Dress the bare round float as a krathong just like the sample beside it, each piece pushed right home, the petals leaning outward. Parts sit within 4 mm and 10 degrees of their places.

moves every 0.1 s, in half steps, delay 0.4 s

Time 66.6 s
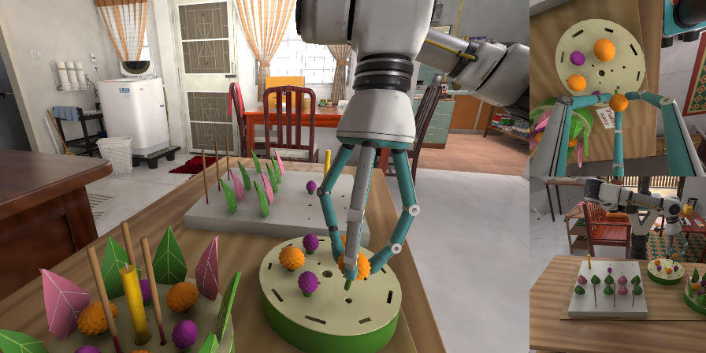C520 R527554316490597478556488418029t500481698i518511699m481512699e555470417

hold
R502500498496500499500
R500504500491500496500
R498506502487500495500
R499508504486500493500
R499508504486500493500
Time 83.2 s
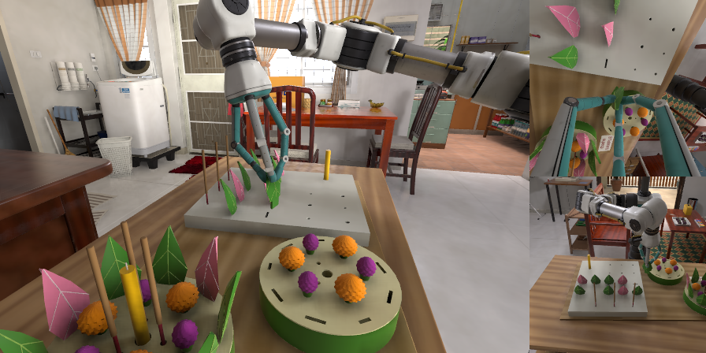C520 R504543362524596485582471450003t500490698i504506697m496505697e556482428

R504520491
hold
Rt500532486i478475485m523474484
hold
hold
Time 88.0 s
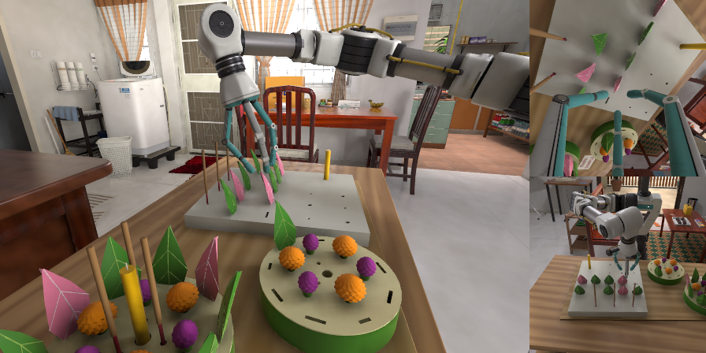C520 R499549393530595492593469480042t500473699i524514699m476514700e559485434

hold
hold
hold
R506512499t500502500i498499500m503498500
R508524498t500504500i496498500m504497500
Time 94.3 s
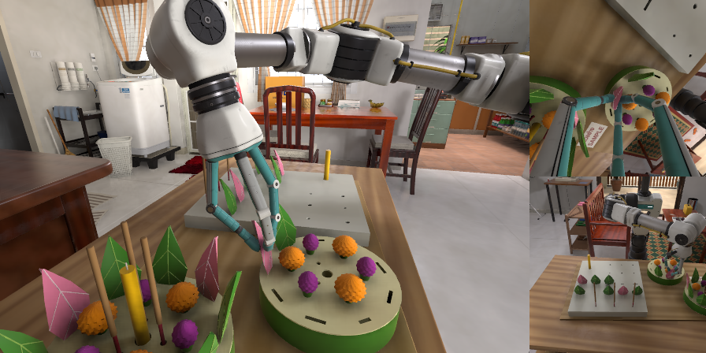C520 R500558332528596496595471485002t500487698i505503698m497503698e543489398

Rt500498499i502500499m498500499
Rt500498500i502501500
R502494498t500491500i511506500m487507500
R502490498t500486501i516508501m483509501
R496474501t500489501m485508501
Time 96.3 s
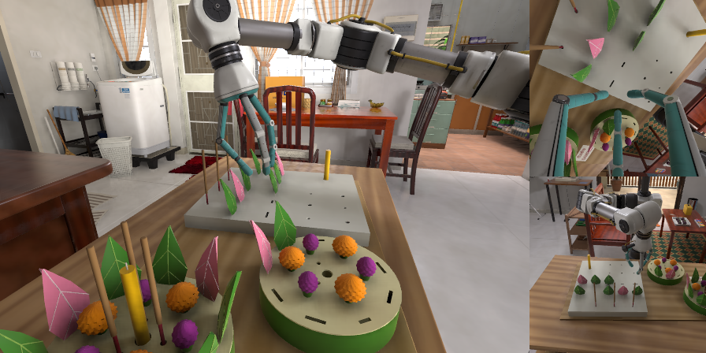C520 R498544382529595494594470484041t500473699i524514699m477513699e555482427

R522544555
R518538527502502500500
R512528508
R508518500
hold
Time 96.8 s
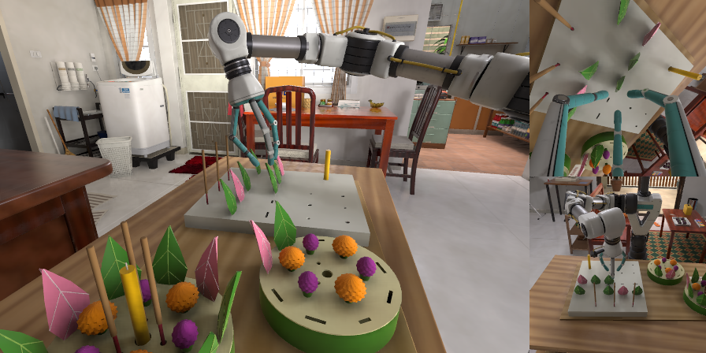C520 R501549409530595494594470483041t500473699i524514699m477513699e564485441

hold
hold
hold
R505512497500498500500t500505500i496498500m504498500
R510524498500496500500
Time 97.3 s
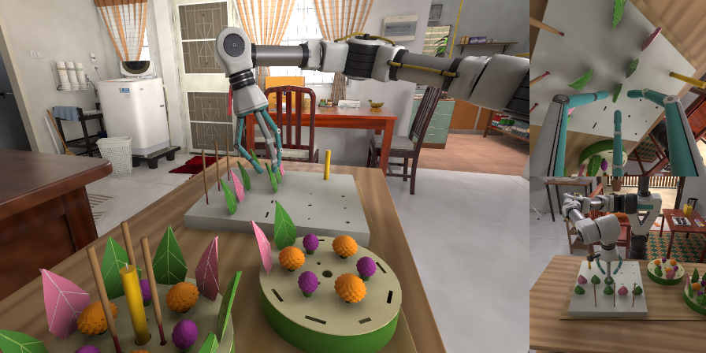C520 R503554411530595494593469482041t500473699i524514699m477513699e566488445

R512530498t500505500
R512526499500496500500t500505500i496498500m504498500
R510516498t500505500m503498500
Rt500505500i497498500m503498500
Rt500505500i497498500m503498500
Rt500505500i497498500m503498500
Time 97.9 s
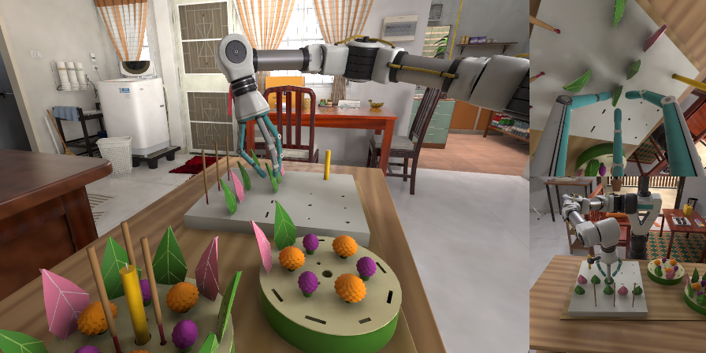C520 R504558411530595494594469483032t500478699i520512699m481511699e567489446

R502498498t500505500i497498500m503498500
Rt500505500i497498500m503498500
Rt500505500i497498500m503498500
Rt500500499i496498500m499500500
Rt500511496i487492495m513492495
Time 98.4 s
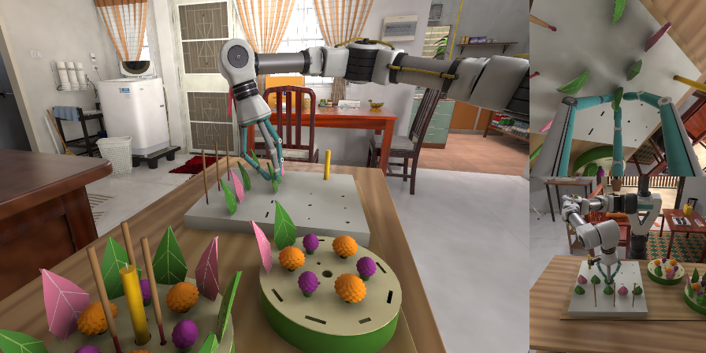C520 R505560411530595495594469484019t500487699i515509699m486508699e567490446

R502496498t500522490i474484487m527484487
R502482498t500532485i466479480m537478479
R503464495t500532485i473479484m528478483
R504442491500504502500t500532485i475477485m526477484
R508428480502514502500t500523491i484481491m516481490
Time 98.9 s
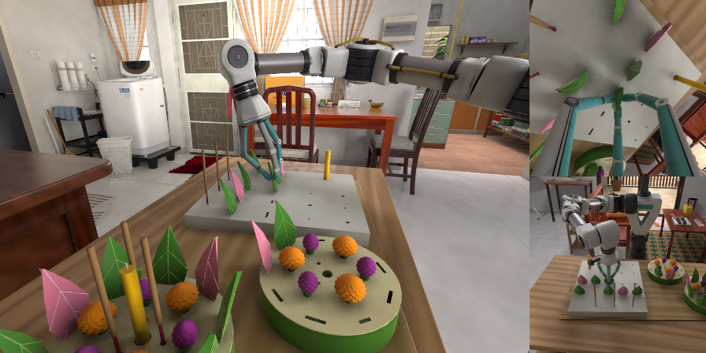C520 R505560411530595495594469484010t500490699i509507698m490507698e567490447

R520424449503538505500t500521492i487481492m513481492e513466503
R533430411506564507500t500523491e522462510
R546448378506588509500t500524490i488481492m513481492
R552466358504600507500
R554478348501606506500t500529487i485479490m516479489
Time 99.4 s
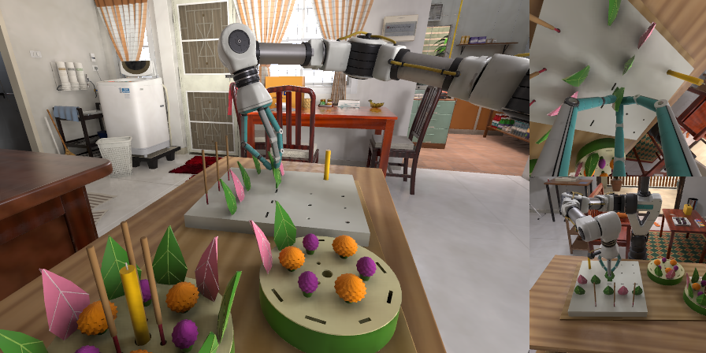C520 R505551410529595494593470480004t500491698i505507697m496507697e568487446

R555484343496610503500t500532485i482477488m520477487
R557486341492610500500t500534483i479475485m523475484e517470503
R555492345489608498500t500532485e509470496
R549510363487596497500i480474486m522475485e505478495
R541532385487578495500m521475485e497494495
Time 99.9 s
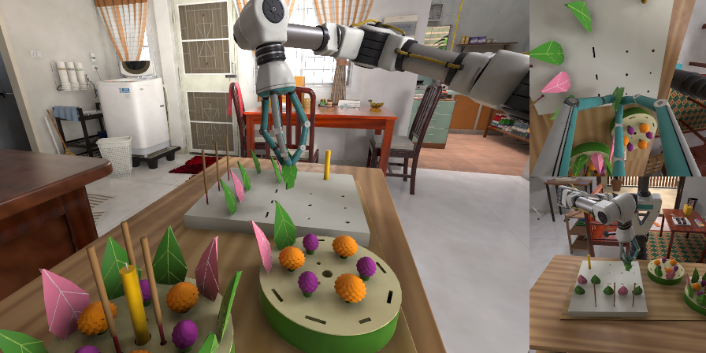C520 R513543384516597483566477428004t500490699i505506697m495506697e573480449

R528544421489552496500
R517544454493530497500i481474486m520474485
R508532478t500530487i485476489m516476488
R504522491t500524491i493480494m508480493
Rt500524490i494480494m507480493
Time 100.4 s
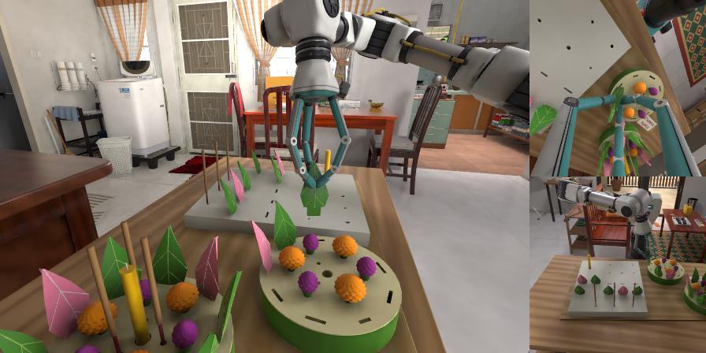C520 R522545356501596472507472404004t500490699i505506697m496505697e575474448

hold
R502500498t500528488
hold
hold
R501500496502498500500
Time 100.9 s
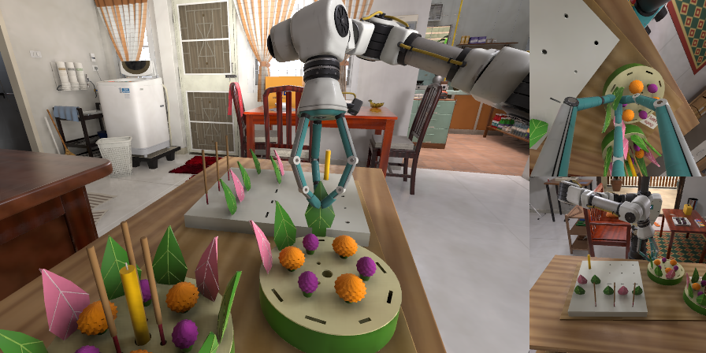C520 R523551352499595470498470405004t500488699i506505697m495504697e574475447

R499504496506494499500
R499506494508492498500
R499508494510490500500
R499508496
R499510496
R500512498
R502516498
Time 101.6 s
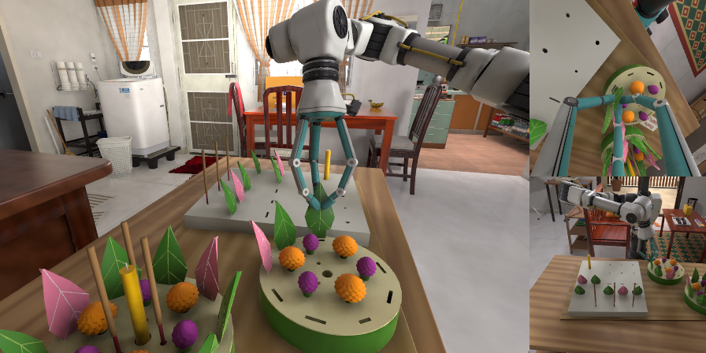C520 R523552351501596471500471404004t500488699i506505697m495504697e572475446

R502518498
R504518497
R502518498
R502516498
R502512498
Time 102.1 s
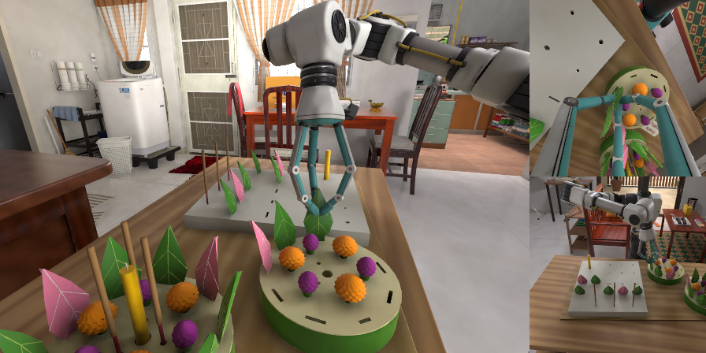C520 R523554351501597475503475403004t500488699i506505697m495504697e571475444

hold
Rt500531486i491479492m511479491
Rt500533484i488476490m514477489
Rt500535483i484474488m517475487
Ri485474488
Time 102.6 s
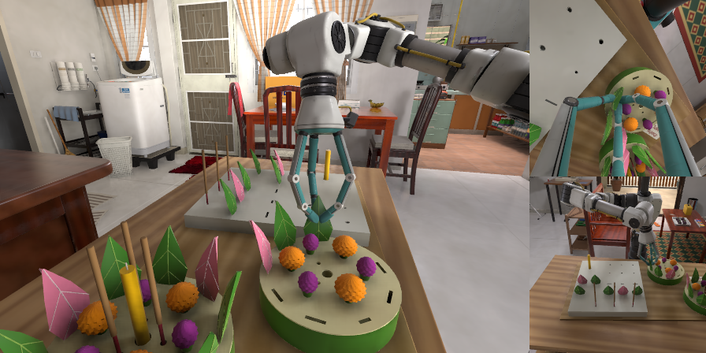C520 R523557351501597475503474403004t500488699i506505697m495504697e570477444

R502504498t500518493i491489495m510489495
R502502498t500500501i500500501m500500501
R502500498t500499500i501500500m499500500
Rt500498500i502501500m498500500
Rt500498499i502500499m498500499
R502496498t500498500i503501500m497501500
Rt500491500i510504501m488505501
R502492498t500487501i514507502m485507502
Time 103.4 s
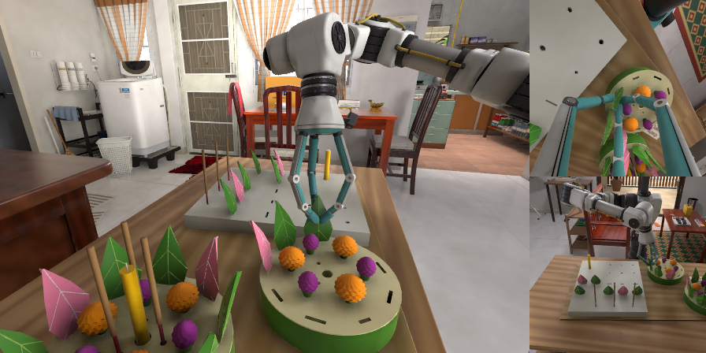C520 R523558351501597474503474403007t500487699i506506697m495505698e570477444

R500482500500498500500t500490500i513506502m487506502
R501466504500496500500t500496500m493504501
R493442516502484500500m497502501
R479414529504464501500
R454404544506442501500i501500500
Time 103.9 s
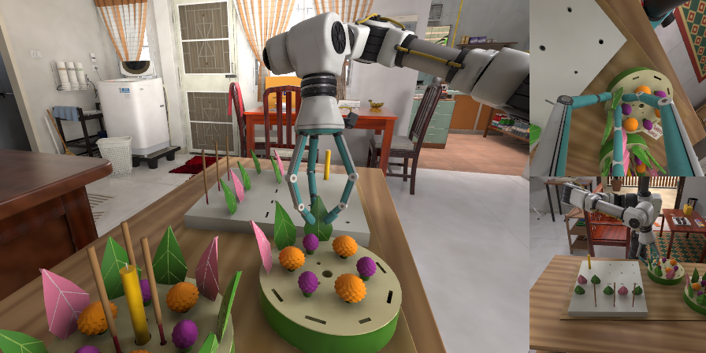C520 R523558351501597475503475403027t500477699i515510698m484510698e570477444

R424410557506424501500
R395432567506414499500e450506445
R376460569504410497500e433516426
R365482569499408496500e421526408
R361502568497406495500e417530387
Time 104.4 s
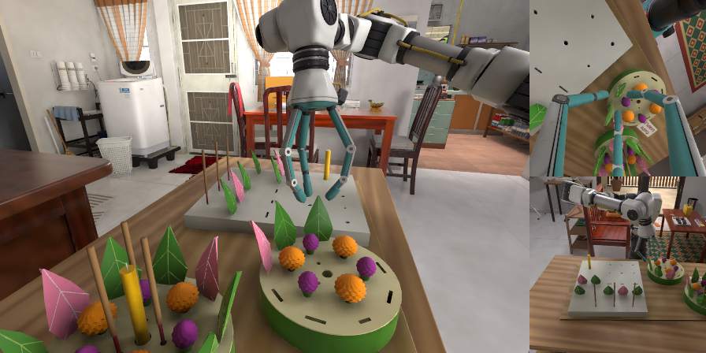C520 R520546356505597477519476405041t500473699i523513699m477514700e571474444

R370518564497412495500e418532374
R389530556495422495500e425532369
R408540548495430495500e434546363
R430550537495442497500e446556379
R454564526496452499500
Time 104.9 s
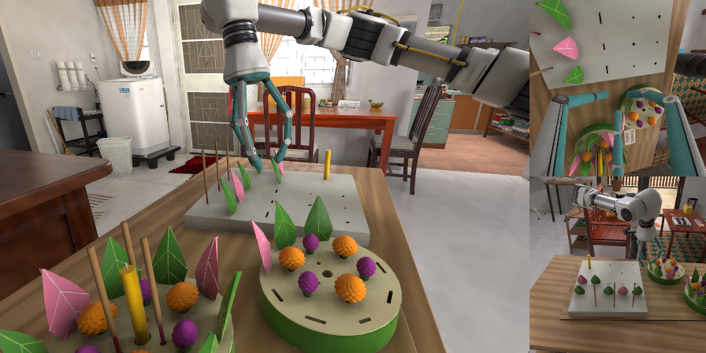C520 R496537371520597485571475434041t500473699i523513699m477514700e558477428

R479562515498468500500
R495552507500480500500
R505536503
R506524499
R506514499
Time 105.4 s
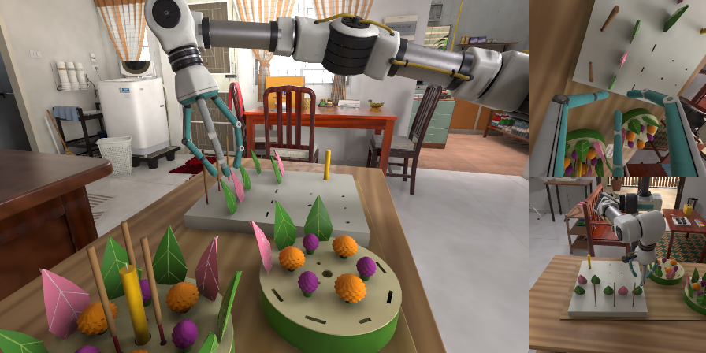C520 R478546381530595491591469474041t500473699i523513699m477514700e545486404

hold
hold
hold
hold
hold
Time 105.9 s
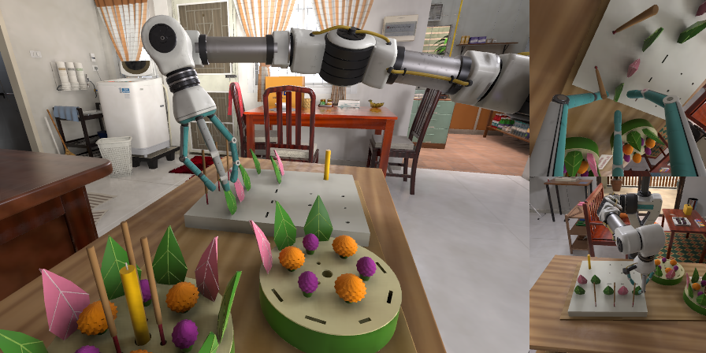C520 R478554382531595494593468483041t500473699i523513699m477514700e544490403

R505498497
hold
hold
R506498499
hold
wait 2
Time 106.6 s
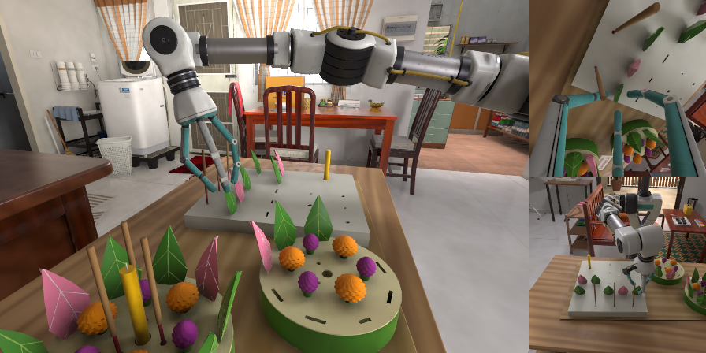C520 R478555382531595494593469482041t500473699i523513699m477514700e544490404

R505500497
R510510498500498502500t500504501i497498501m504497500
R516522499500496502500
R518528498500494502500t500504500i496498500m504497500
R518526498t500506500i495497500m505498500
R514516497500496500500t500506500i495497500m505498500
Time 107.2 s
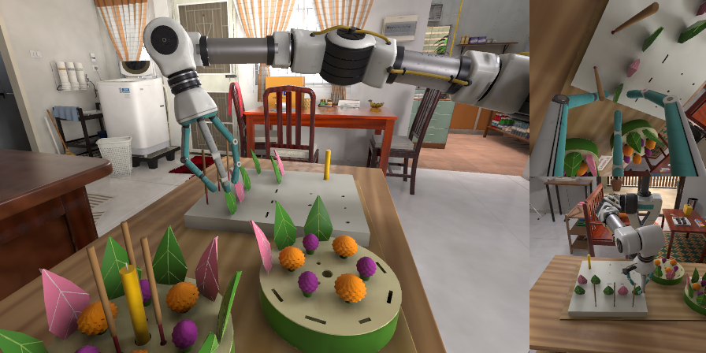C520 R478555382531595494593469482041t500473699i523513699m477514700e544489404

Rt500505500i496498500m505498500
Rt500506500i495497500m504497500
Rt500506500i495497500m504497500
Rt500506500i495497500m504497500
Rt500506500i495497500m504497500
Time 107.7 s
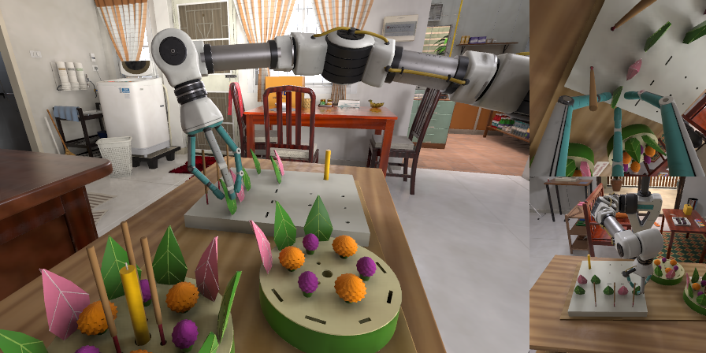C520 R481560382530595495594469485026t500481700i517510700m483510700e546489410

Rt500501500i499500500m505497500
Rt500508497i491494496m508495496
Rt500519492i477485489m522487489
R504496499t500531485i465478480m533480480
R504482499t500533484i468477480m531478481
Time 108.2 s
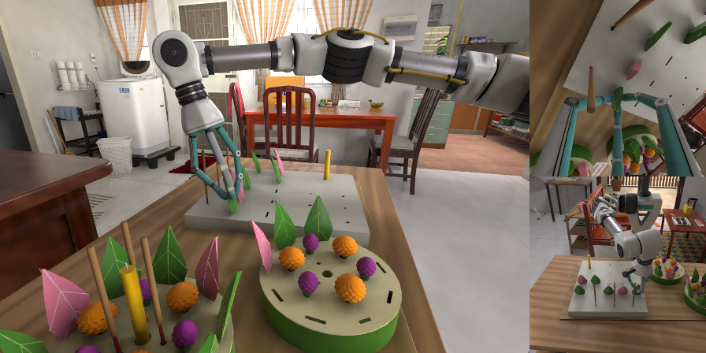C520 R481560382530595495594469486013t500488700i512507700m489507700e546489410

R504464497i472476482
R505444493500498500500t500530486m528477482
R508430482500494502500i473474481m528476482
R524420450499480504500m527476482
R541418414499462506500
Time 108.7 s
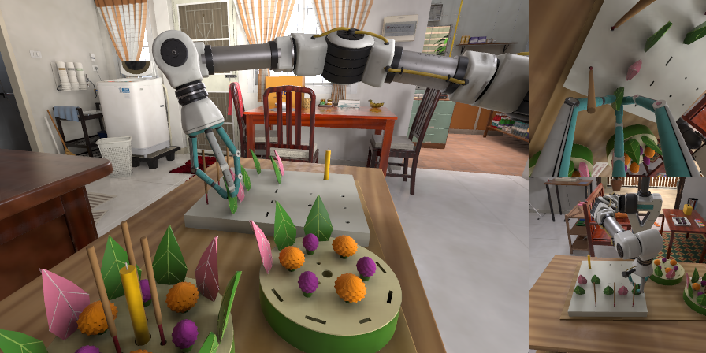C520 R481559383530595495594469486004t500491698i504507698m496506697e546489410

R558428377500444508500i474474482m527476483
R567444353500434508500
R571456342499428506500
R572462338499424504500i475473483m525476484
R574464337500422502500e500462414
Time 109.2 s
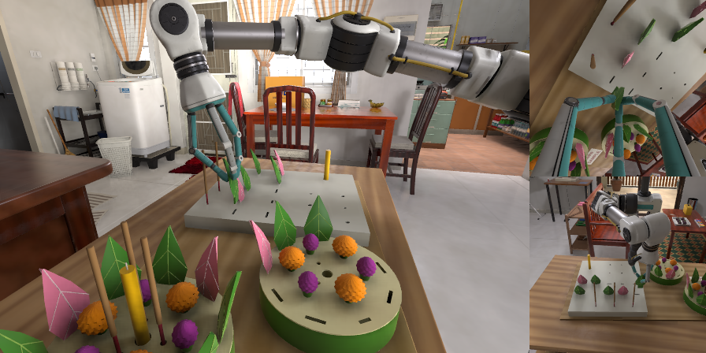C520 R483546377529596497596471495003t500490699i504506697m496505697e548481408

R574464337500422502500
R574468337502424500500
R574474337504424497500i477473483m524476484
R573500342505424495500
R569530351507426494500
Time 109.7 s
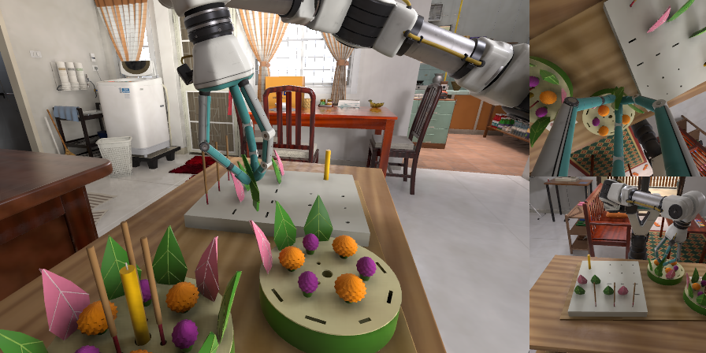C520 R496537347522597510588476542003t500489699i504505697m496504697e549470397

R553564385505440495500t500532485i478473484m523476485
R537586423503454495500
R518582461501472496500
R509566484t500533485i479473484m521477485
R505540493
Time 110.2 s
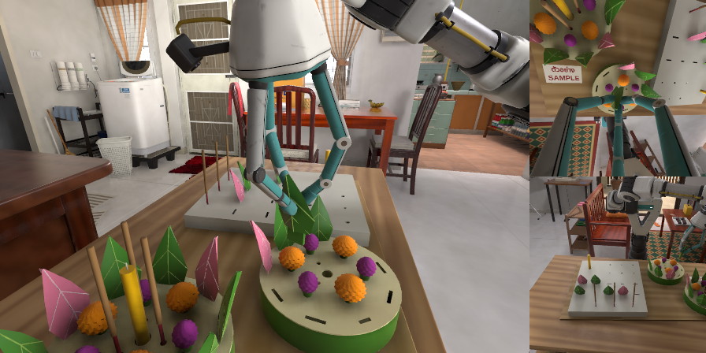C520 R511534316515596523553472580003t500489699i504505697m496504697e549467373

R504524497
R502512500i480472485m520476486
hold
hold
hold
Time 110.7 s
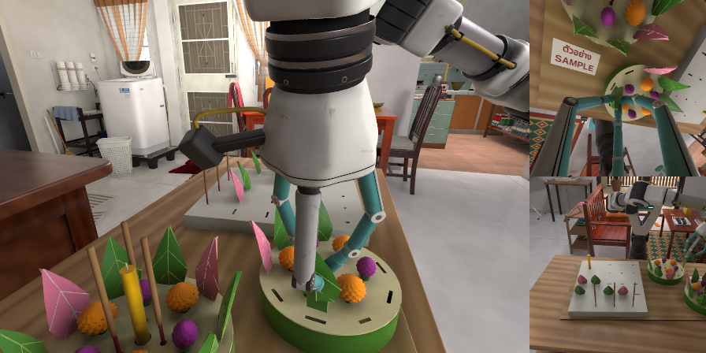C520 R515549306512595528534470589003t500488699i505504697m496503697e547474365

Ri481472485m519476487
hold
hold
Rt500534484i482471485m518476487
R500498502
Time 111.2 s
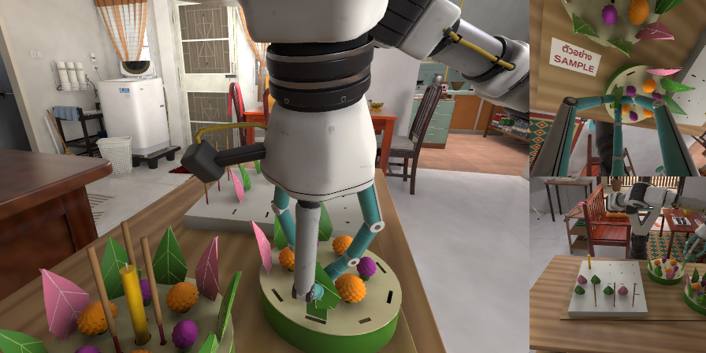C520 R515551306512595528534470589003t500488699i505504697m496503697e547475365

hold
Ri483472486m517476488
hold
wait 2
Rm516475487
hold
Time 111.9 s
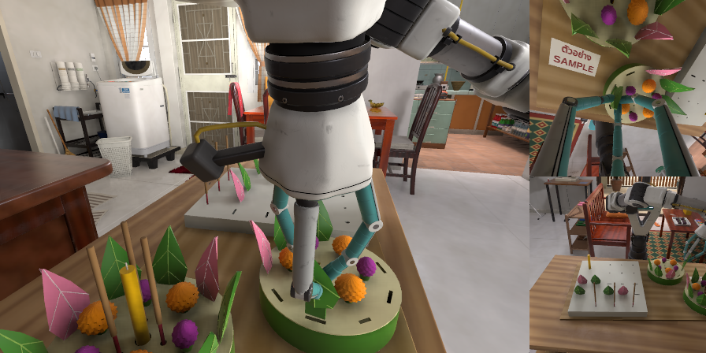C520 R515551306512595528535470589003t500488699i505504697m496503697e547475366

hold
R504500499502496502500
R506502501501494504500
R508506500501492504500
R509506502501492504500i484473487
R506508501500492502500
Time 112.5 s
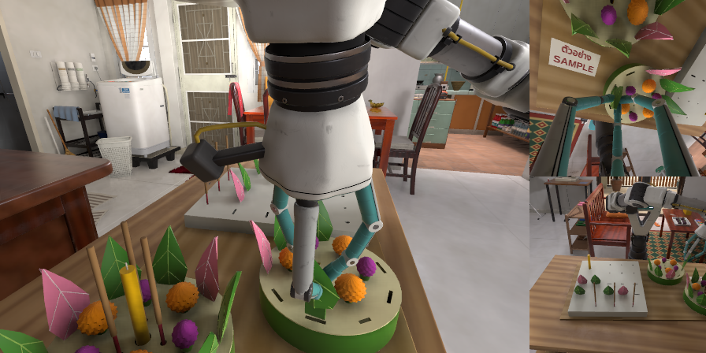C520 R515551306512595528534470589003t500487699i505503697m495502697e547475366

R504510499
R502514500500498500500
R502516500e497508496
R502518500e497508496
R504518499
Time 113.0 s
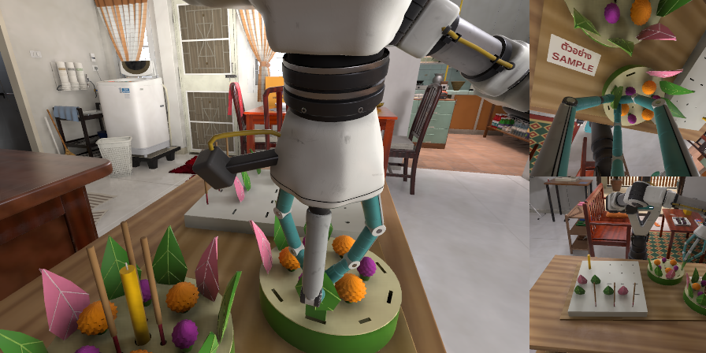C520 R515552307508595529530470590003t500487699i505503697m495502697e547474366

R504520499
R502518500
hold
hold
hold
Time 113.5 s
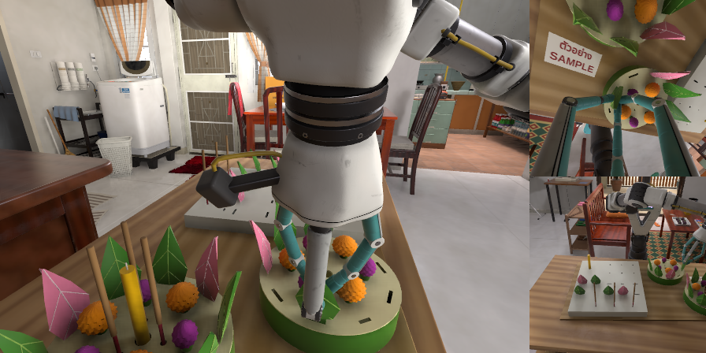C520 R515556307508595529530470590003t500487699i505503697m495502697e547475366

Rt500519493i490489495m509489495
R502500500t500499500i500500501m500500501
Ri501500500m499500500
R502498500t500498500i502500500m499500500
Rt500499499i502500499m498500499
R502496500t500498500i503501500m497501500
R502494500t500491500i511506501m488506501
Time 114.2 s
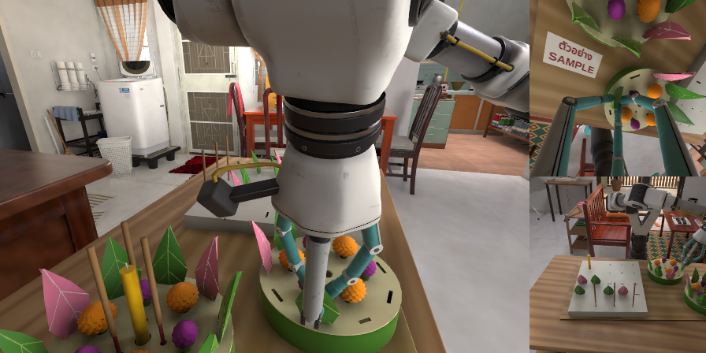C520 R515558307508595529530470591005t500486699i505505698m495504698e547476366

R502490498t500486501i515508502m484509502
R499474494t500490500i513507501
R498452490500504500500t500497501
R493420497498510502500t500501500i503501500m497502500
R489396515496518503500
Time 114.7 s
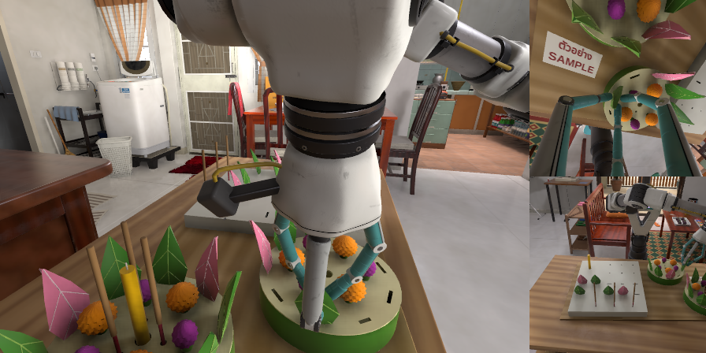C520 R515557307508595529530470591021t500479699i513508699m487507698e547476366

R484398559495530503500
R483418602495540503500
R482450639495548503500e508470635
R484474657495552503500e511482649
R485490664495554503500e518490652
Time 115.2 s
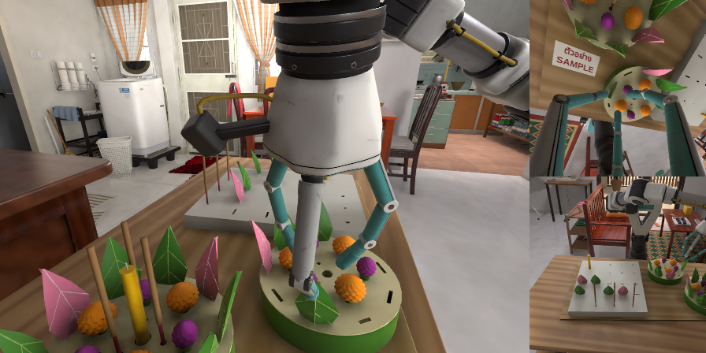C520 R514544307509596527536471589041t500473699i523513699m477513699e548471366

R486500666496554501500e523502650
R485502664496554501500e529506639
R487502664498554498500e535508630
R487502662498554498500e538516623
R487502662500554498500e539516608
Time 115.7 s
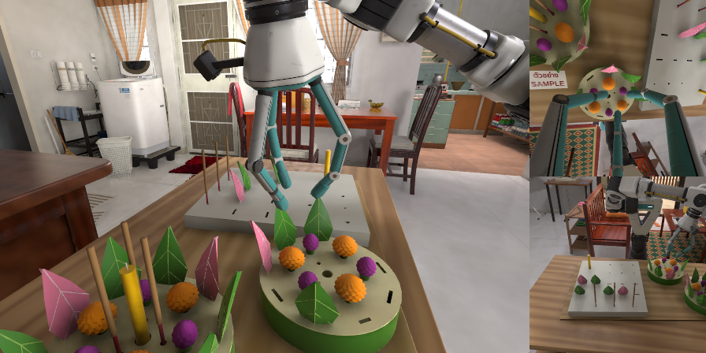C520 R510536335514597519565476573041t500473699i523513699m476514699e551465391

R485504663499554496500
R485504663501552496500
R487504664501552496500
R485506664503552493500
R485504663503554493500
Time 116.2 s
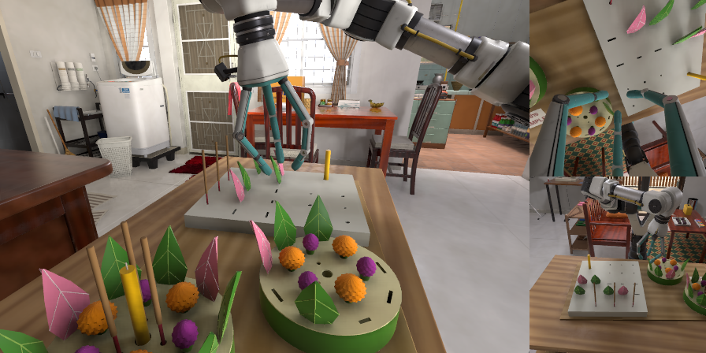C520 R507537368520597510587477544041t500473699i523513699m476514699e558466419

R487506662502554491500
R492520657502550491500e524532544
R500540647503544493500e519536543
R510560614503532495500e519538541
R518570576503522495500
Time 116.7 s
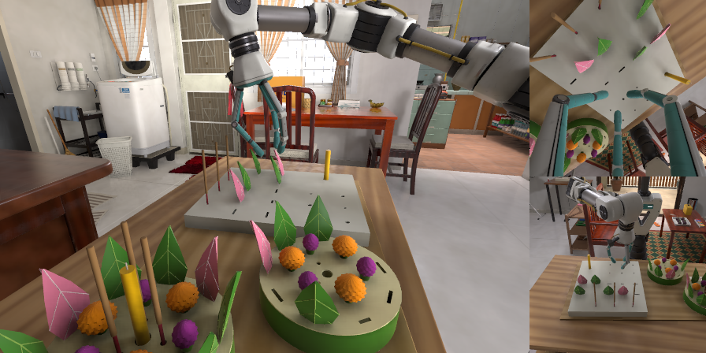C520 R504539401527596501596474509041t500473699i523513699m476514699e566471436

R519562541
R516546517
R513530503
R508520498
hold
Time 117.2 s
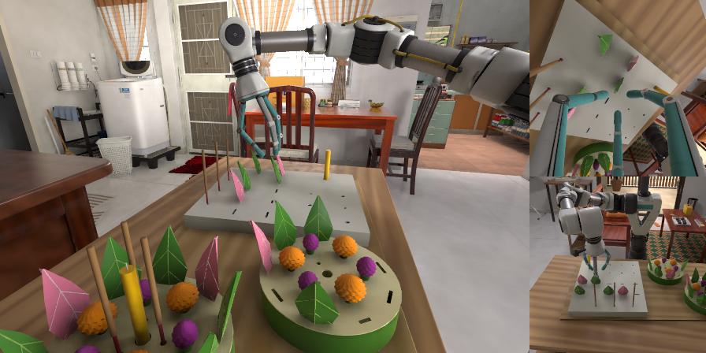C520 R504549426531595494594469484041t500473699i523513699m476514699e571477445

hold
R504498497
hold
hold
hold
